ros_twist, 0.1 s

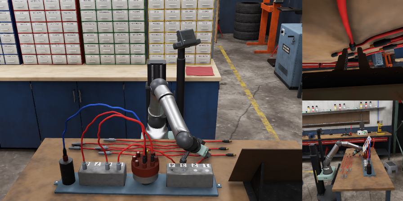R 472 252 30, -53 53 -66, -71 -71 0, 22. Base. Camera 1818 38 917, -91 -4 -41, -3 100 -2

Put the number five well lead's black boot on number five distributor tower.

twist: {linear: {x: -0.009, y: 0.008, z: -0.048}, angular: {x: 0.00, y: 0.00, z: 0.00}}
gripper: {position: 0.022}
cmd_vel: {linear: {x: 0.000, y: 0.000}, angular: {z: 0.00}}
